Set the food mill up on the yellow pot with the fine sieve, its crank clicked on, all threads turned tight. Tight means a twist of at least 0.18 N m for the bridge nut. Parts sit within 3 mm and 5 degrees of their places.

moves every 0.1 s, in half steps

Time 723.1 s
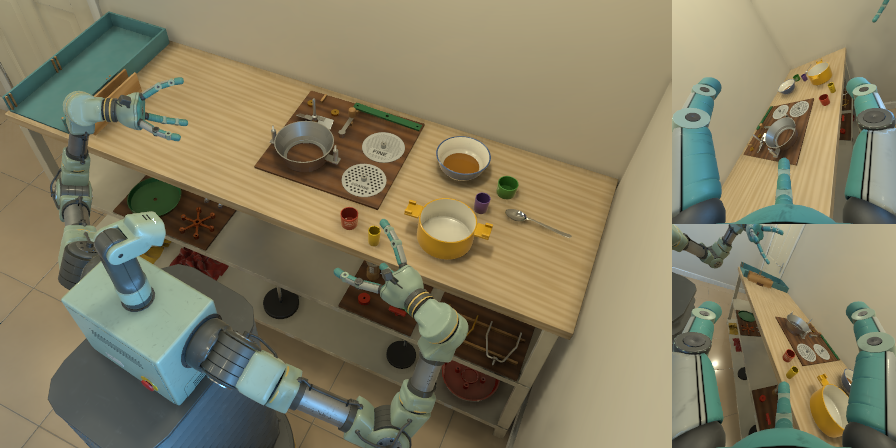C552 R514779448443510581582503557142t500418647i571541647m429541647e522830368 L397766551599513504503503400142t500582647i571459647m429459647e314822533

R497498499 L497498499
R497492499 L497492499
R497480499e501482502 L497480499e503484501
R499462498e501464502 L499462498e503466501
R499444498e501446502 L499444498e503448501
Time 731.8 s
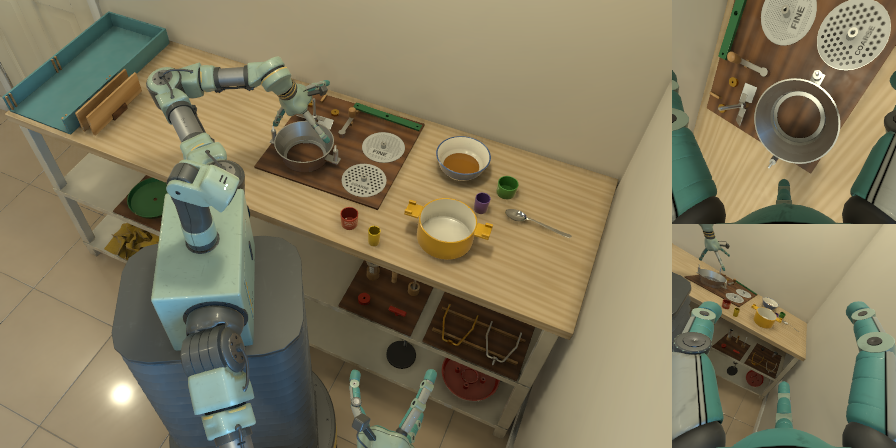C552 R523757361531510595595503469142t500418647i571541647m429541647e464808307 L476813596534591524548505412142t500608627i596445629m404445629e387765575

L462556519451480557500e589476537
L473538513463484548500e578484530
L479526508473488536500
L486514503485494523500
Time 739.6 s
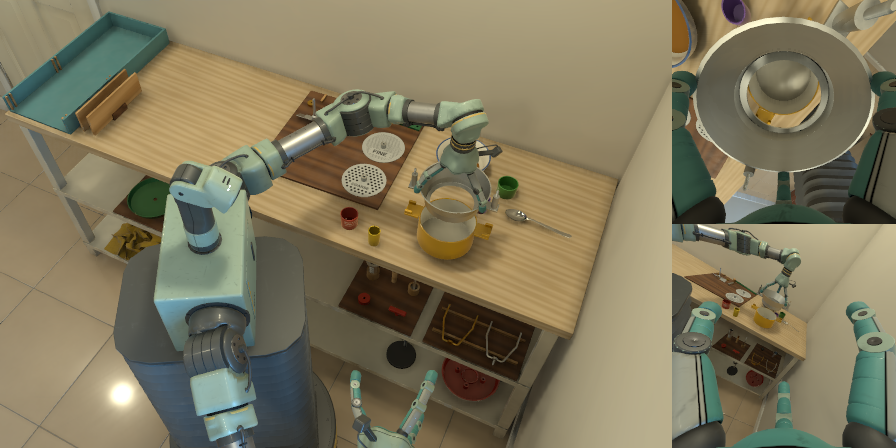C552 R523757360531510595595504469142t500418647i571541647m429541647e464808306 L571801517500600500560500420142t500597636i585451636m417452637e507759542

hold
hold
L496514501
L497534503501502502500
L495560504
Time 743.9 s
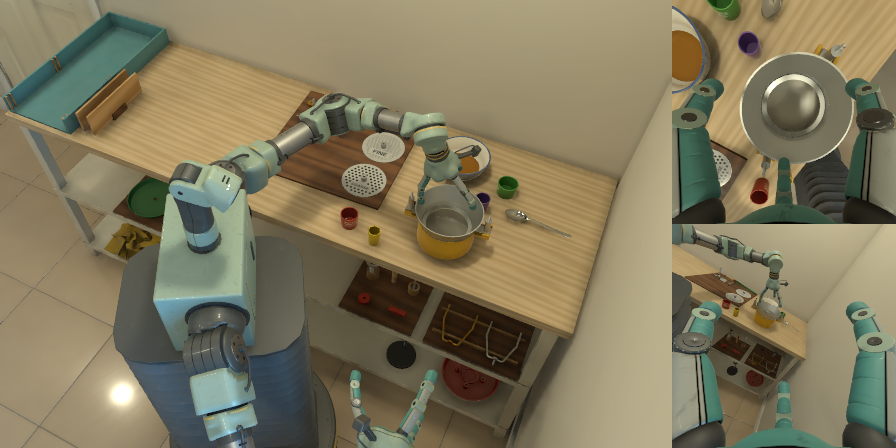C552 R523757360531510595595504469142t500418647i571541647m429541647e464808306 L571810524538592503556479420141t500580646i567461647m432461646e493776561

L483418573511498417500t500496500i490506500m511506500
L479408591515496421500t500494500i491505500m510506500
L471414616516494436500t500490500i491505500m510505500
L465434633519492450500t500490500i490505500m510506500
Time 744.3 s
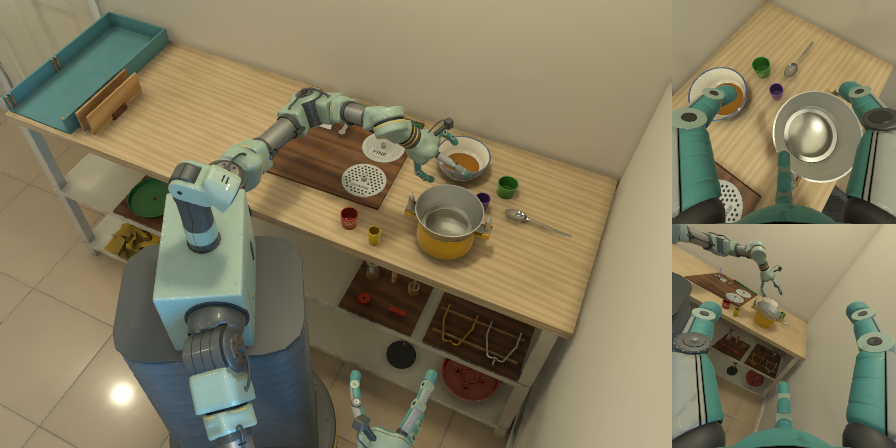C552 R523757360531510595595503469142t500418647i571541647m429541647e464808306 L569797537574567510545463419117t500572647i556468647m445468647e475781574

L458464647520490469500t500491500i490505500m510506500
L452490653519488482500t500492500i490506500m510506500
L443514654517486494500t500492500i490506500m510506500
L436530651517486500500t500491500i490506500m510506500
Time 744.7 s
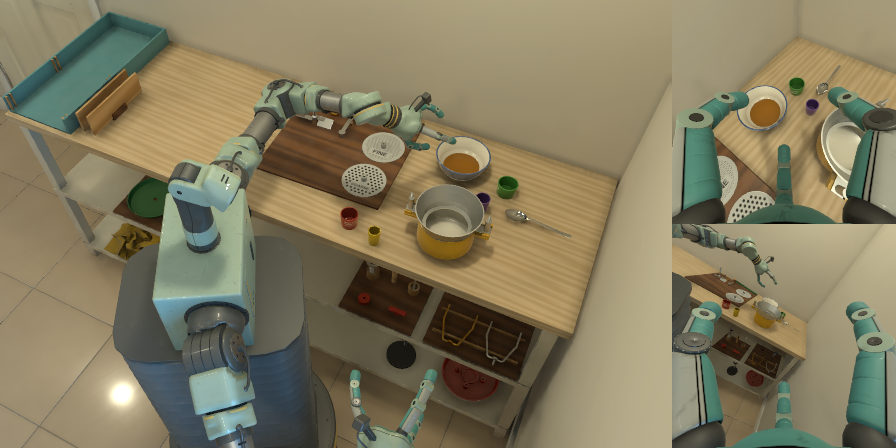C552 R523757361531510595595504469142t500418647i571541647m429541647e464808307 L563793561581555520544465417091t500561647i544475647m457475647e456780582

L428544643515488505500t500490500i490506500m510506500
L424556636512488510500t500490500i490506500m511506500
L424572625507488519500t500490500i489506500m511506500
L426588614504490526500t500489500i489506500m510506500
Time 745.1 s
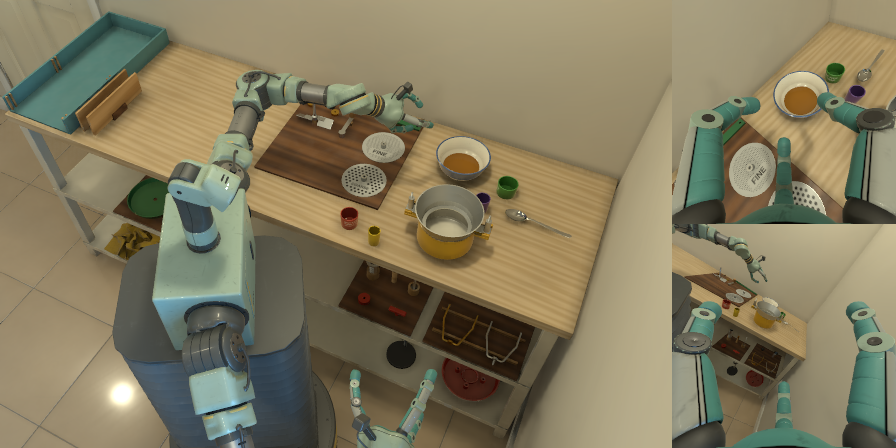C552 R523757361531510595595503469142t500418647i571541647m429541647e464808307 L552801583577556530551473418065t500549647i532481647m469482647e439776586

L431604599495492538500t500488500i495503500m505503500
L439618587487492550500t500488500i495503500m504502500
L447618574477494562500t500487500
L455610562471496571500t500498499i496503499m504502499
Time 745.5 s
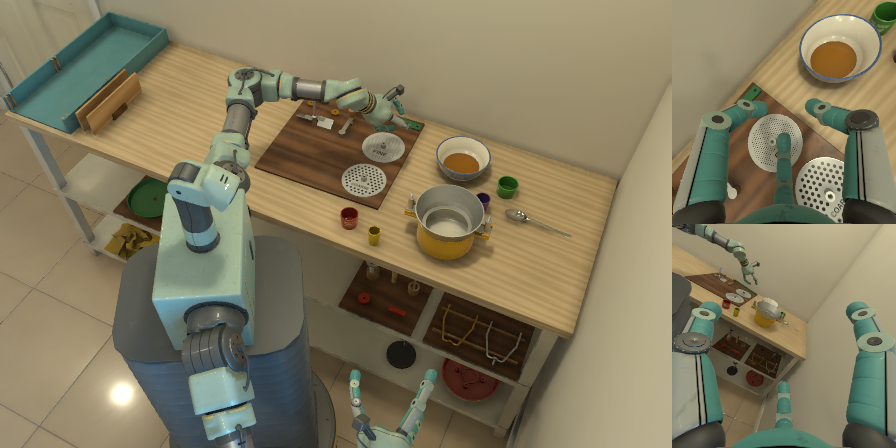C552 R523757361531510595595503469142t500418647i571541647m429541647e464807307 L541819598560574530560483422045t500534647i525485647m475485647e436775586

L463590548465498577500t500495498i491505497m509505497
L469568537463498576500t500498499i498501499m502501499
L476546526463500572500t500491499i494503498m506503498
L482530520466500562500t500489498i491506496m509505496
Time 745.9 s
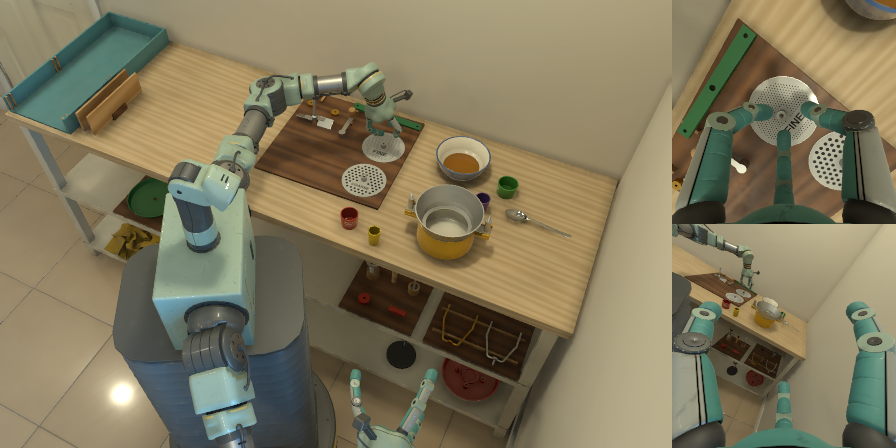C552 R523757361531510595595503469142t500418647i571541647m429541647e464807307 L535833605525596514566494425034t500529646i520488645m480488645e452781583

L485518512474500549500t500502501i503498501m497498501
L488512509479500536500t500503501i507496502m493496502
L491504505489500521500
L493502503
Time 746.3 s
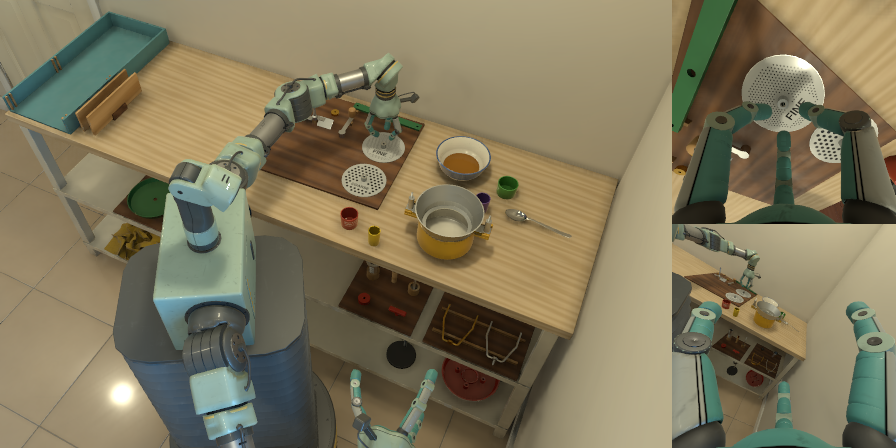C552 R524757361531510595595504469142t500418647i571541647m429541647e464808306 L533836607502600500567499425037t500528646i522487646m478487646e467780578

Lm498499501
hold
hold
hold
hold
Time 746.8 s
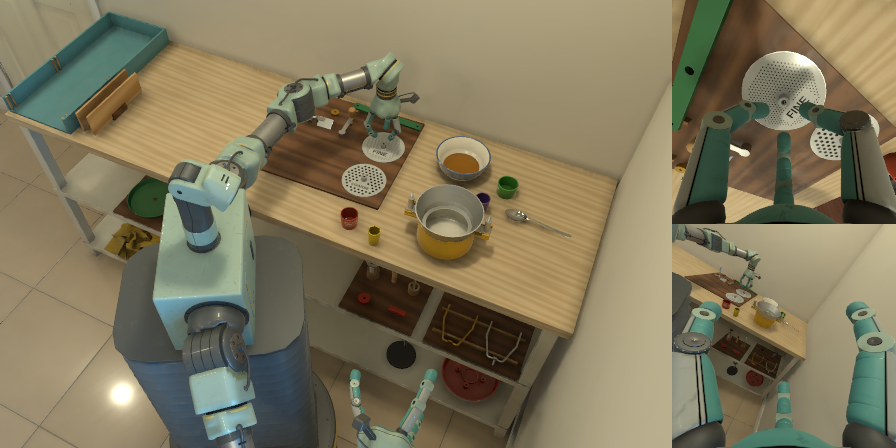C552 R523757361531510595595504469142t500418647i571541647m429541647e464808306 L533837607500600500567500425040t500528646i524486646m476486647e468780577

hold
L499496498
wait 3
L499512498
L497530499
L497550499
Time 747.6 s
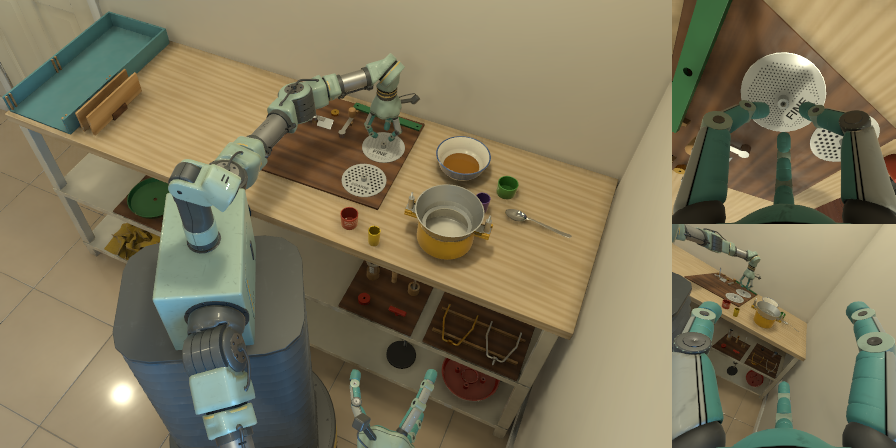C552 R523757361531510595595503469142t500418647i571541647m429541647e464808307 L533838607500600500567500425040t500528646i524486646m476486647e469781577

L497560499
L498558501
L497548499
L496528500
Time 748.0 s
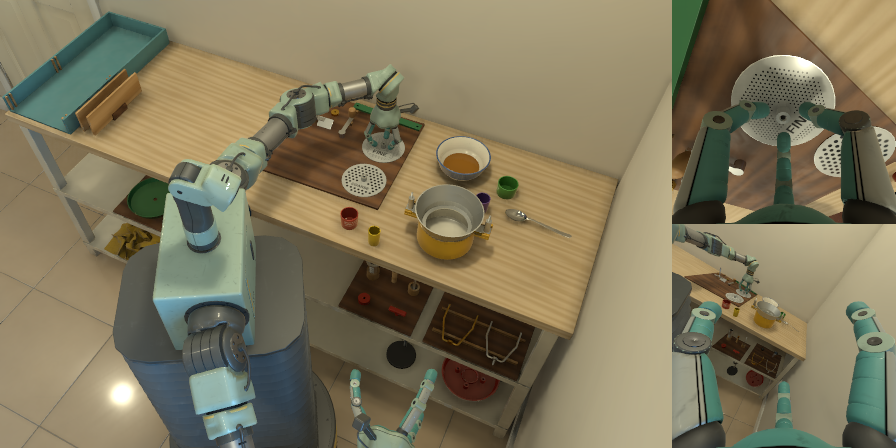C552 R523757361531510595595504469142t500418647i571541647m429541647e464808307 L533847607500600500567500425040t500528646i524486646m476486647e469785576

hold
L497502499
hold
hold
hold
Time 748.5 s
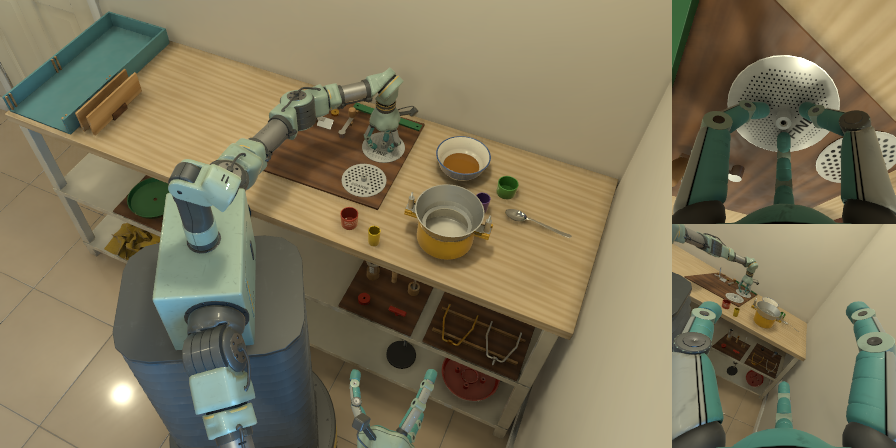C552 R523757361531510595595503469142t500418647i571541647m429541647e464808306 L533849607500600500567500425040t500528646i524486646m476486647e469786576

Lt500496500i496502500m504503500
hold
Lm504503500
Lt500496500i496502500m505503500
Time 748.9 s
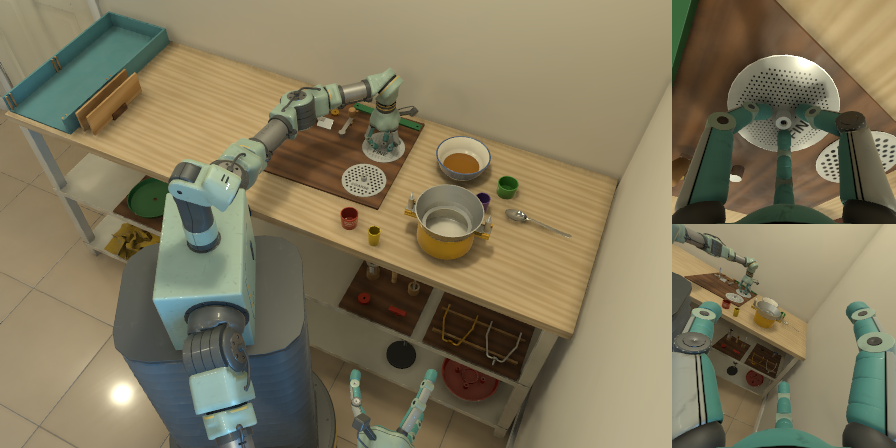C552 R523757361531510595595503469142t500418647i571541647m429541647e464808307 L533849607500600500567500425031t500524646i520488646m479488647e469786576

Li497502500m505502500
Lt500496501i497502501m505502500
Lt500496501i496502501m505503500
Lt500496500i496503500m505503500
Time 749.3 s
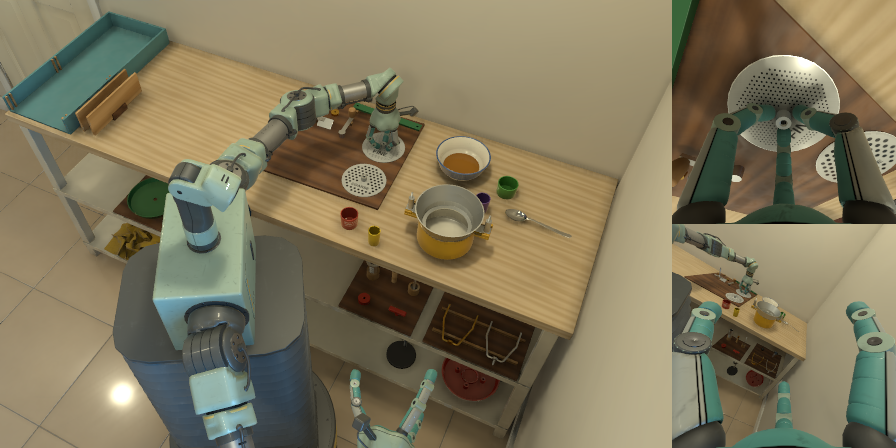C552 R523757361531510595595503469142t500418647i571541647m429541647e464808307 L533849607500600500567500425021t500519647i517490647m485491647e469786576

Lt500494500i495503500m505503500
Lt500494500i495503500m505503500
Lt500495500i495503500m501500500
Lt500499500i497501499m502501499
Lt500494497i491505495m509505495
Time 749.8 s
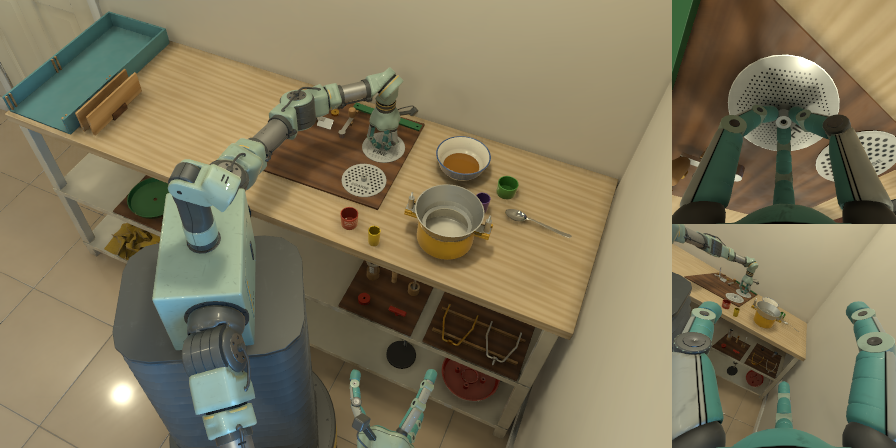C552 R523757361531510595595503469142t500418647i571541647m429541647e464808307 L533849607500600500567500425014t500515648i514492648m487492648e469786576

Lt500490494i486508491m515509491
Lt500487493i483510489m518511489
Lt500487493
L497488499
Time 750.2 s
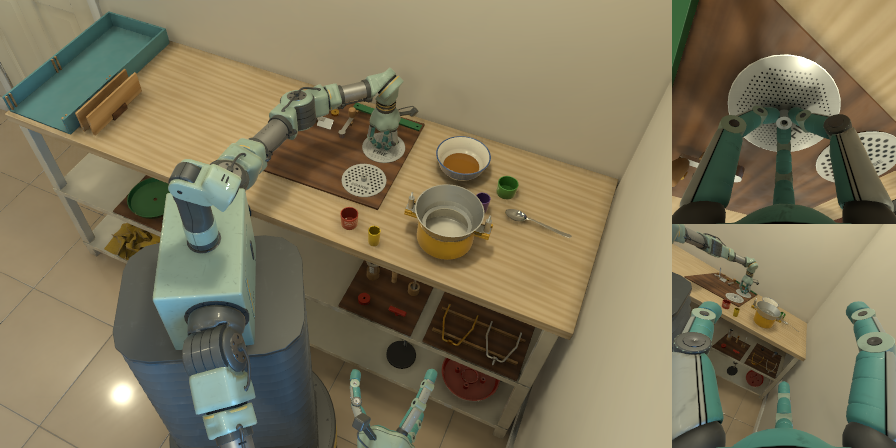C552 R523757361531510595595503469142t500418647i571541647m429541647e464808307 L533849607500600500567500425011t500514646i512493646m489493646e469786576

L497474499
L500448496
L502422489
L509398473
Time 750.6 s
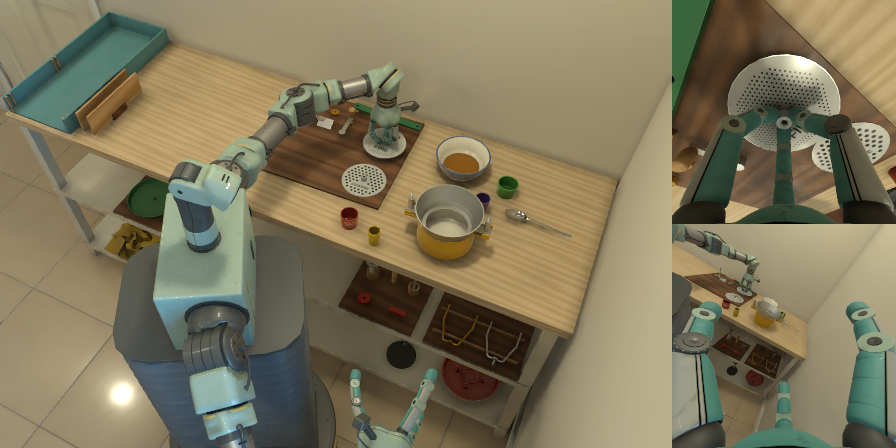C552 R523757361531510595595503469142t500418647i571541647m429541647e464808306 L533842606500600500567500425011t500514646i512493646m489493646e469783577

L517382451
L529380425
L536386405
L544400391
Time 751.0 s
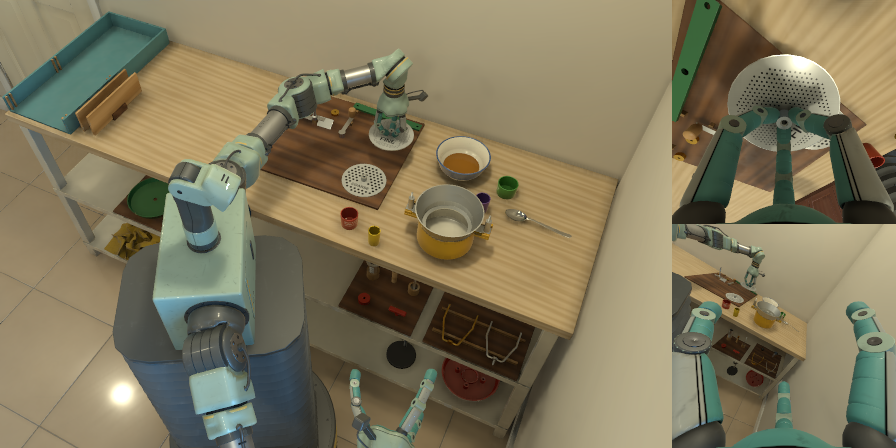C552 R523757361531510595595503469142t500418647i571541647m429541647e464808306 L538824595500600500567500425011t500514646i512493646m489493646e469776577

L549412381
L552426373
L553434369
L554444366i485510491m516510490
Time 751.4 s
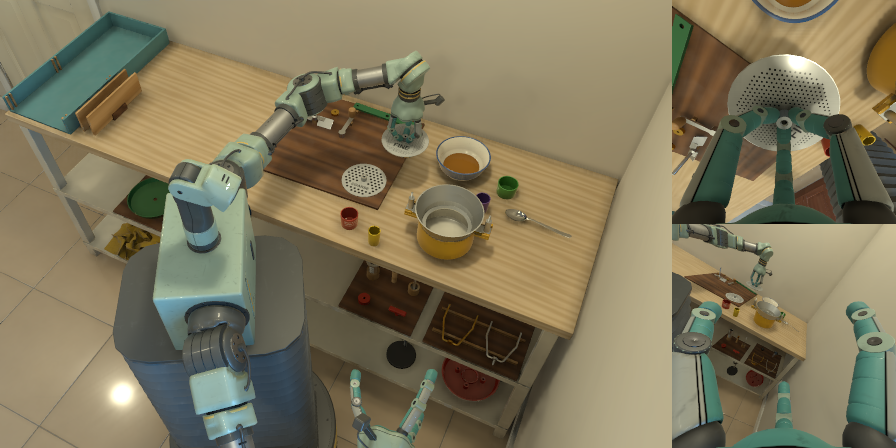C552 R523757361531510595595504469142t500418647i571541647m429541647e464808307 L546813576500600500567500425011t500514646i512493646m489493646e476771573

L555452363e566466453
L556460361e574462446
L557466358
L557472358
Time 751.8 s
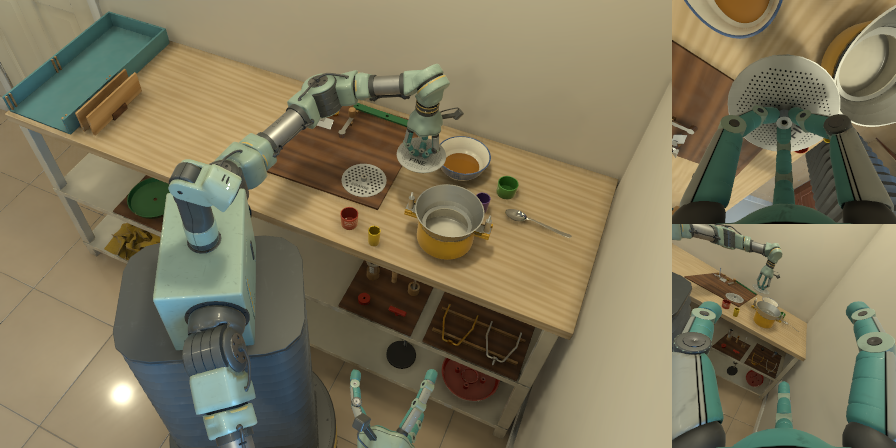C552 R523757360531510595595504469142t500418647i571541647m429541647e464807306 L556807554500600500567500425011t500514646i512493646m489493646e486765566

L557480358
L557490358
L557498358
L554512366
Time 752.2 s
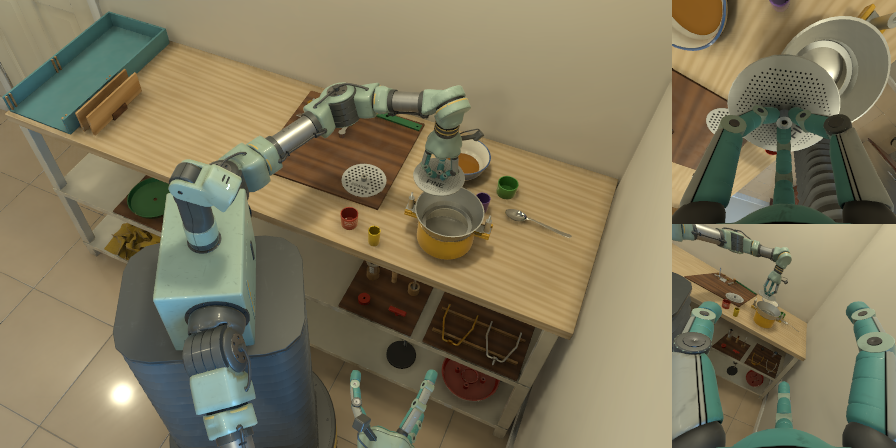C552 R523757360531510595595504469142t500418647i571541647m429541647e464808307 L565806531500600500567500425011t500514646i512493646m489493646e498763555

L549528381
L534542410
L521550447
L509544477
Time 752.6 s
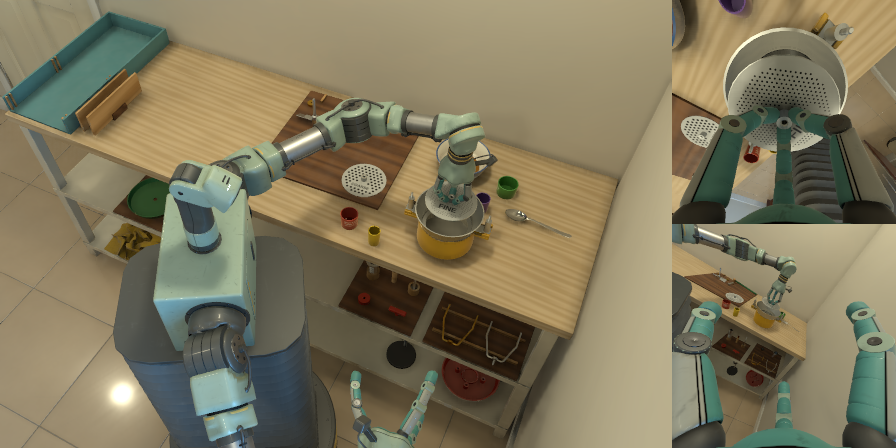C552 R524757360531510595595504469142t500418647i571541647m429541647e464808307 L571813517500600500567501425011t500514646i512493646m489493646e507767544

L500528496m515511490
hold
hold
hold
hold
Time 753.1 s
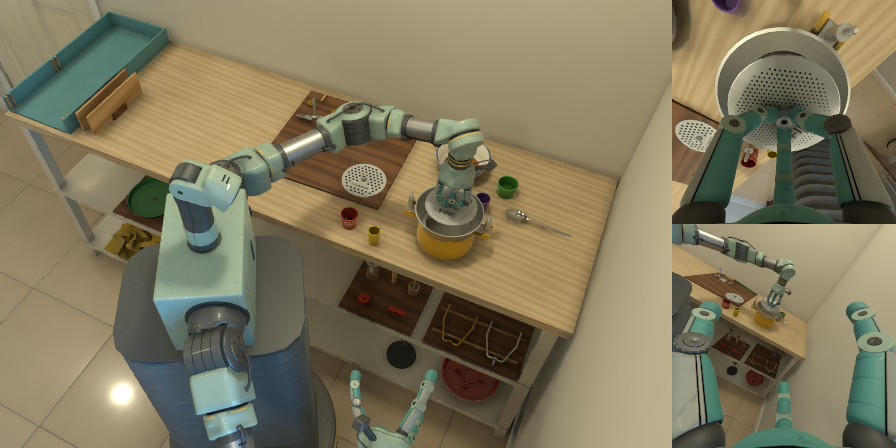C552 R523757360531510595595503469142t500418647i571541647m429541647e464808307 L571815517500600500567500425011t500514646i512493646m489494646e507769544

hold
L497496503
L496496506
hold
hold
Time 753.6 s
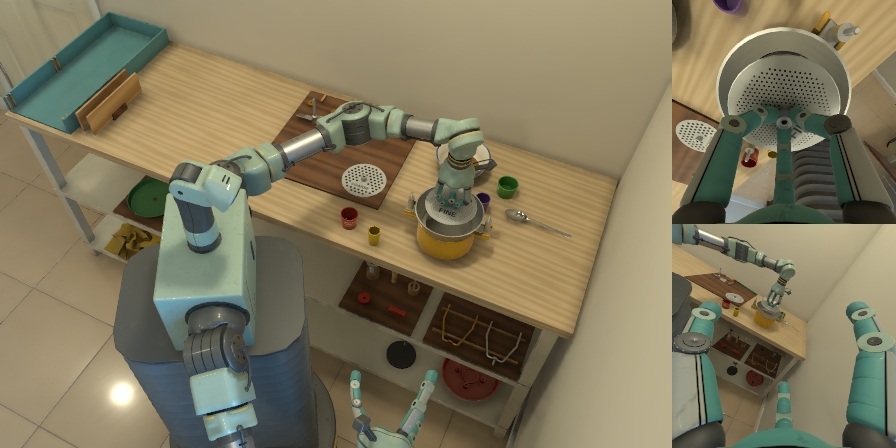C552 R523757360531510595595504469142t500418647i571541647m429541647e464808307 L571815517500600500567500425011t500514646i512493646m489494646e507769544

Li486511491
hold
hold
L496514501
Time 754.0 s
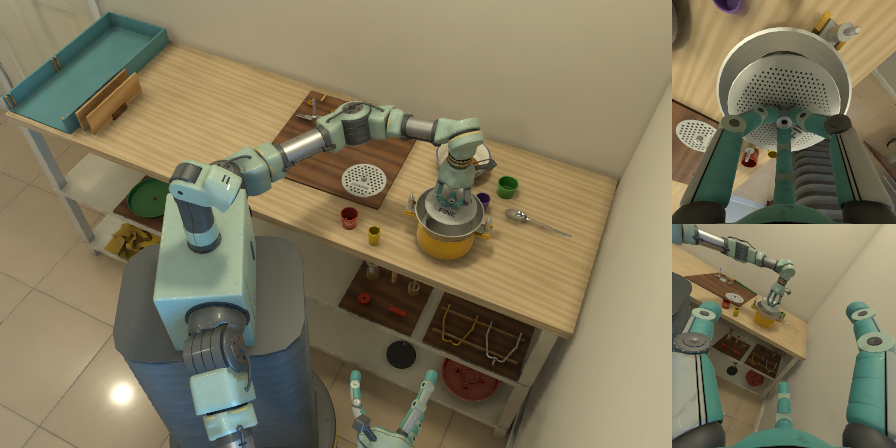C552 R523757360531510595595504469142t500418647i571541647m429541647e464808307 L571815517500600500567500425011t500514646i512493646m489494646e507769544

L496532501
L496556501
L496568501
L496568501
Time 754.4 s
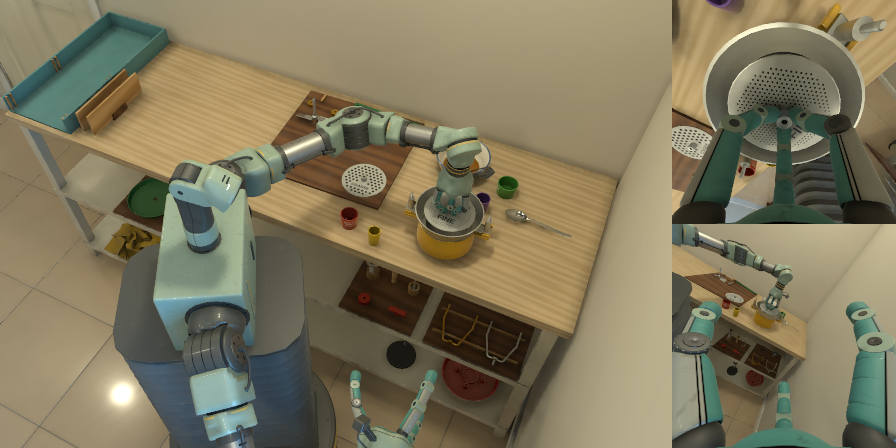C552 R523757360531510595595504469142t500418647i571541647m429541647e464808307 L571824517500600500567500425011t500514646i512493646m489494646e506774544

L496560501
L496546501
L496538501
L496532501
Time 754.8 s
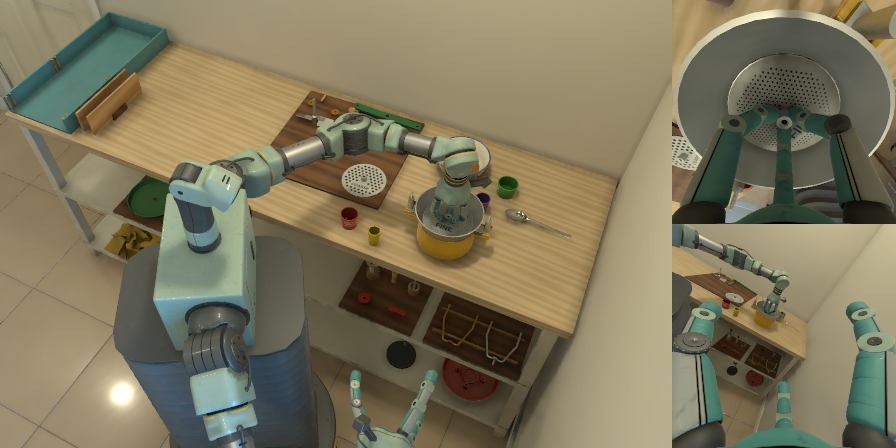C552 R523757360531510595595504469142t500418647i571541647m429541647e464808307 L571832517500600500567500425011t500514646i512493646m489494646e506779545

L496528501
L498520501
hold
hold
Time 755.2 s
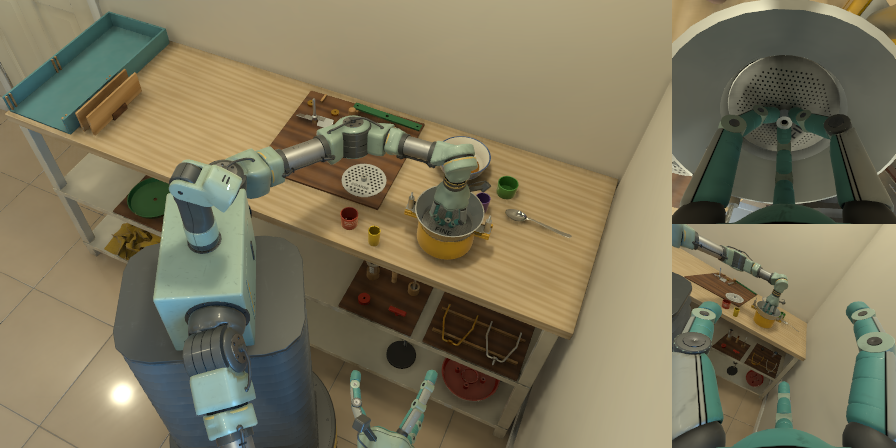C552 R523757360531510595595504469142t500418647i571541647m429541647e464808307 L571835517500600500567500425011t500514646i512493646m489494646e506782545

Li485510491m514512490
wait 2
L496498501t500493497i493505496m508506496
Lt500499500i500500501m501500500
Lt500501500i501499500m499499500
Lt500503500i502499500m498498500
Lt500504499i503498499m497498499
Lt500508499i507496499m492496499
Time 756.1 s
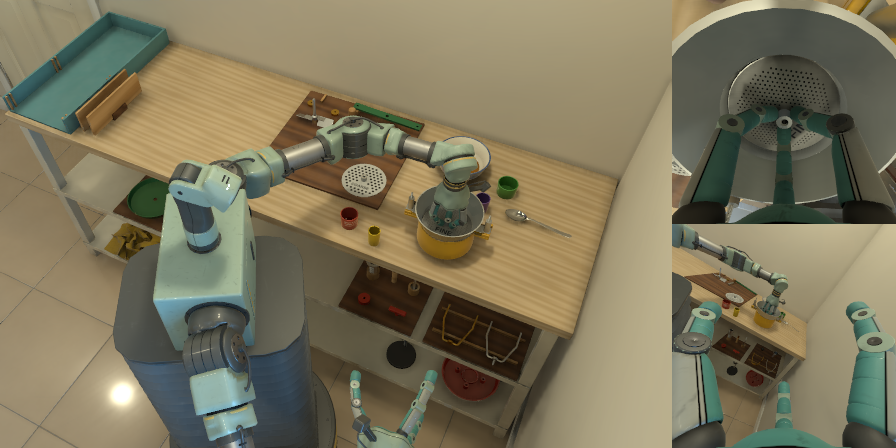C552 R523757360531510595595504469142t500418647i571541647m429541647e464808307 L571835517500600500567500425017t500518647i515492647m487492647e506782545

Lt500510500i509494500m491495500
Lt500507500i507496500
Lt500503500i503498500
hold
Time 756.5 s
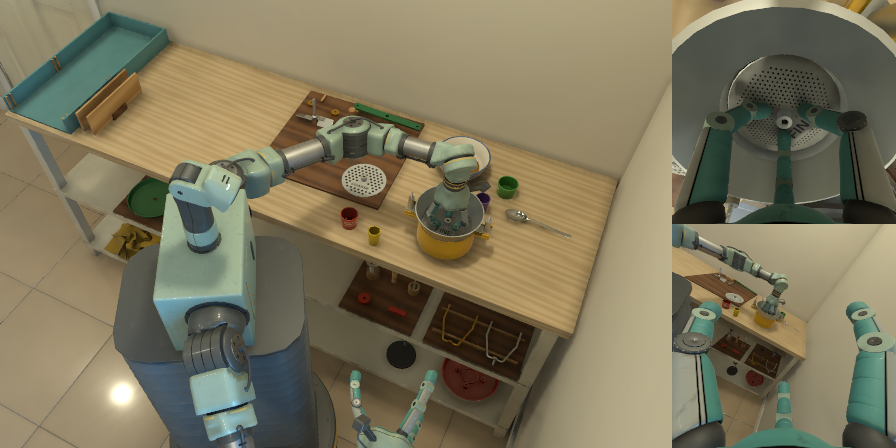C552 R523757360531510595595504469142t500418647i571541647m429541647e464808307 L571835517500600500567500425035t500526646i522487646m478487646e506782545

hold
Lm499499500
hold
Lm499499500
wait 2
L499480503
L499460503
L499436503
L496424501499498498500
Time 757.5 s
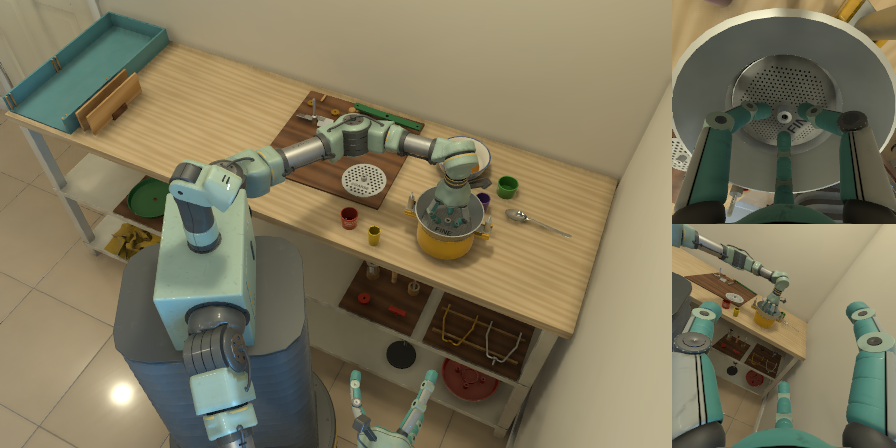C552 R523757360531510595595504469142t500418647i571541647m429541647e464808307 L571831517500600500567500425036t500526646i522487646m477487646e506779545

L496434506500498494500
L494452511499498485500
L494470524499500470500
L493476537499498453500
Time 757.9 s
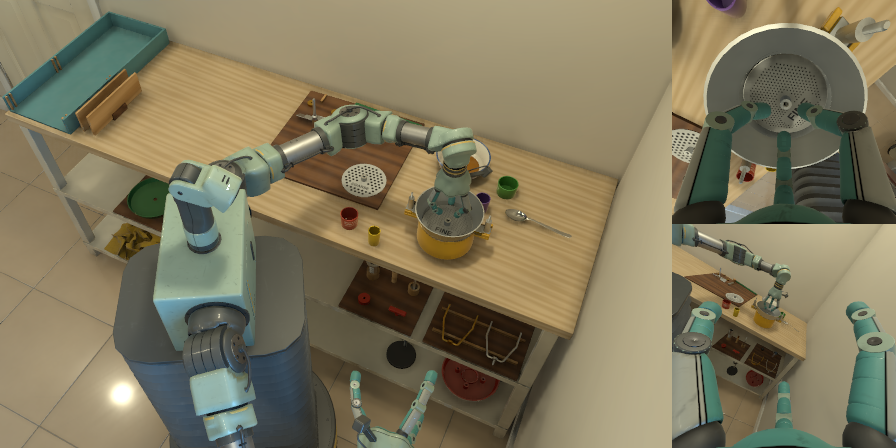C552 R523757360531510595595504469142t500418647i571541647m429541647e464808307 L571823518506600500567496426036t500526646i522487646m477487646e504775548

L490468551500498438500
L486450563501496425500e396550602
L484420575505496419500e388538599
L481392584509494417500e388524588
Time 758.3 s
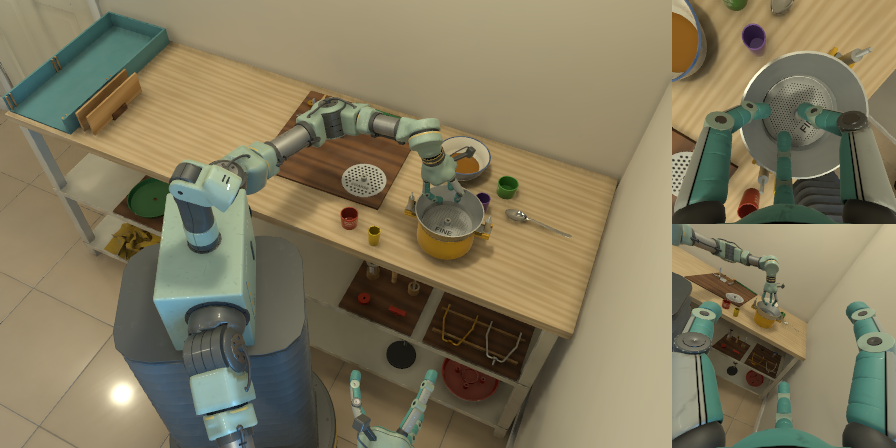C552 R523757360531510595595503469142t500418647i571541647m429541647e464808307 L571816527542591501562473427036t500526646i522487646m477487646e489782564

L479372591513494427500
L477364597517492438500
L473368604520490452500
L468376613522488462500
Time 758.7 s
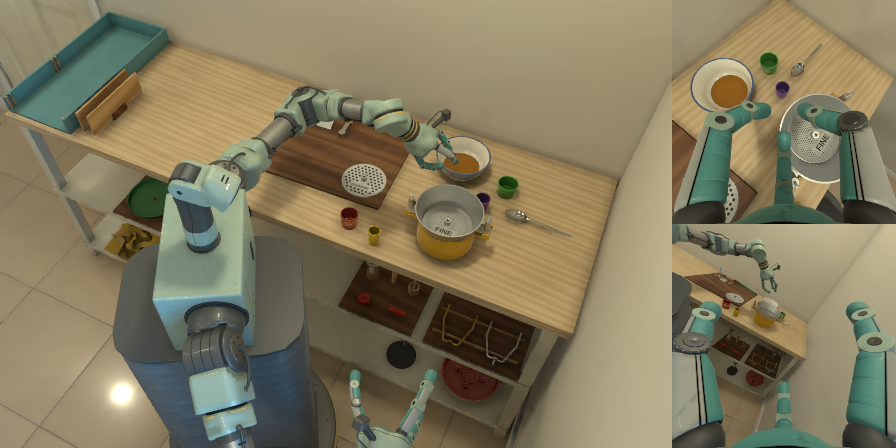C552 R523757360531510595595503469142t500418647i571541647m429541647e464808306 L568796542571569510552457426036t500526646i522487646m477487646e473780575

L460390625522486472500
L451408634523484481500
L441426642524482489500
L432444648526482494500
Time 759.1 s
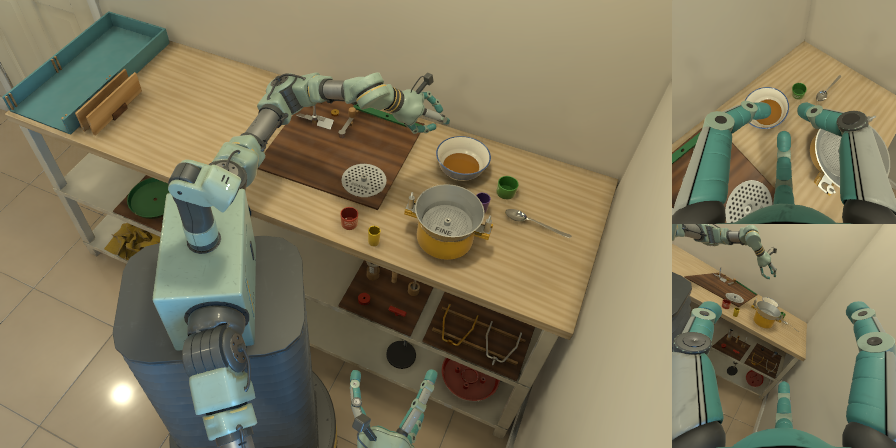C552 R523757360531510595595504469142t500418647i571541647m429541647e464808306 L562780563578557524553460425036t500526646i522487646m477487646e460775581

L424460649526480501500
L414472646525480503500
L405480643524480508500
L398488637523480510500
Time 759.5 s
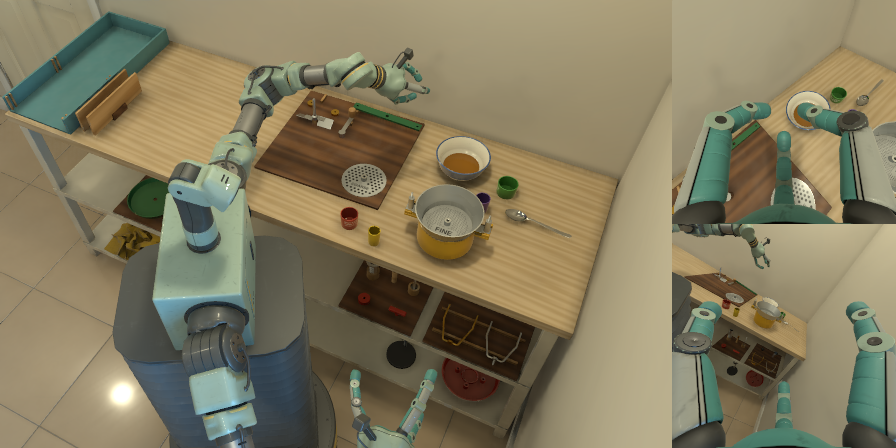C552 R523757361531510595595504469142t500418647i571541647m429541647e464808307 L550775586574554540561470426036t500526646i522487646m477487646e445772585

L390492632520480514500
L383500626518478514500
L377508620517478517500
L375518614515480518500
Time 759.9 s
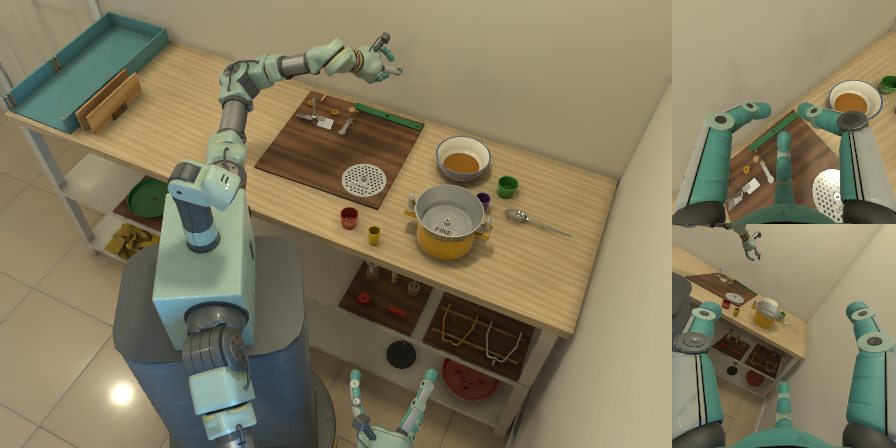C552 R523757361531510595595503469142t500418647i571541647m429541647e464808307 L532774607565554553570483431036t500526646i522487646m477487646e429769586

L371532605510480522500
L370546597505482524500
L374568585498482529500e413486486
L380588574492484531500
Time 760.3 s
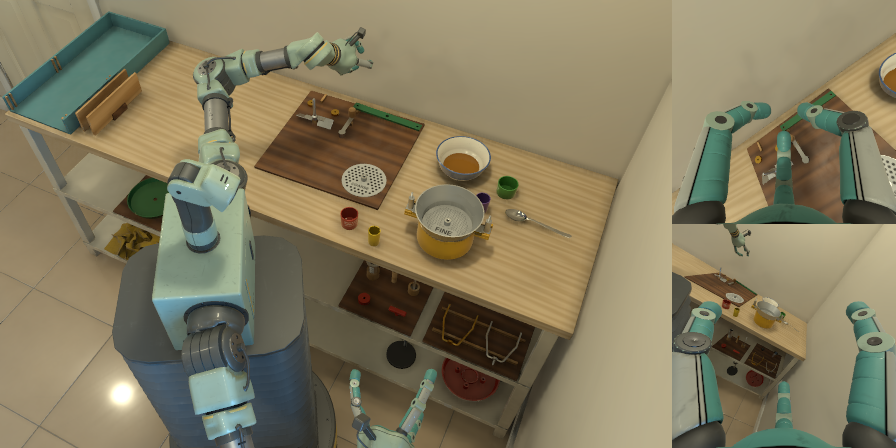C552 R523757361531510595595503469142t500418647i571541647m429541647e464807307 L512781623552559561578495438036t500526646i522487646m477487646e413765584

L391608563482486532500
L400624553471488537500
L408632546457490540500
L415630541446492544500
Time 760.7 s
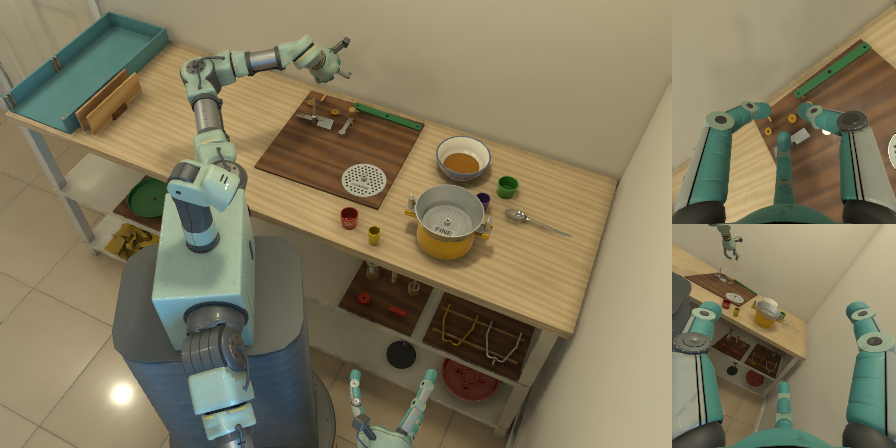C552 R523757361531510595595503469142t500418647i571541647m429541647e464807306 L495800633536575556583503444036t500526646i522487646m477487646e406764583

L423612538436494546500
L431588533432494545500
L442558527431496539500
L452534520436496533500
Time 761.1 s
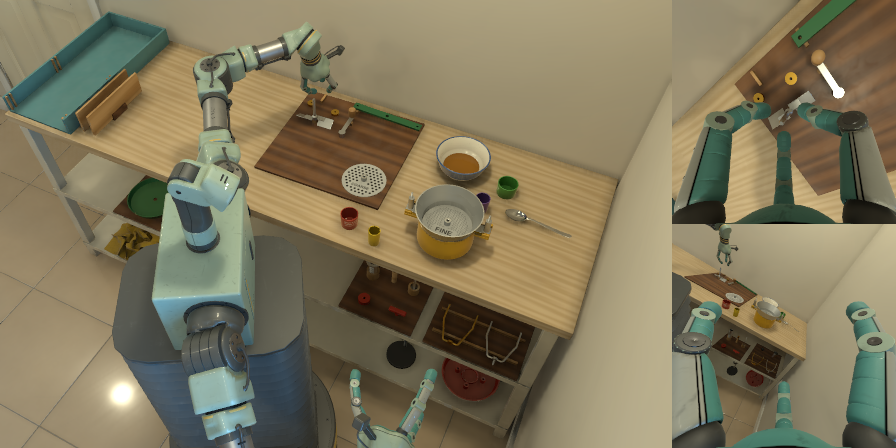C552 R523757361531510595595503469142t500418647i571541647m429541647e464807306 L483817638513595527584504445036t500526646i522487646m477487646e416765585

L464520512447498524500
L474514506460498519500
L482508498475500512500
hold
